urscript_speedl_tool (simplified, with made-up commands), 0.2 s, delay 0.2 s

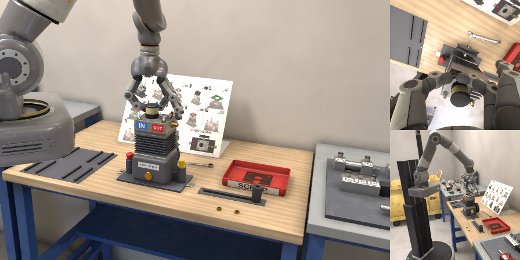R -131 355 1201, 0 100 0, 100 0 0, 5, tips 0 -16 158, 30 99 175, 0 12 161, -30 96 175. Base. Camera 1354, 1 33 95, 100 -4 0

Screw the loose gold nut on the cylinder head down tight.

speedl(in_tool([0.000, 0.000, 0.000, 0.00, 0.00, 0.00]), a=5)
rq_move(244)
set_thumb([0.000, -0.065, 0.030])
set_index([0.000, 0.000, 0.000])
set_middle([0.000, 0.095, 0.055])
set_ring([0.000, 0.003, -0.003])
set_base([0.000, 0.000, 0.00])
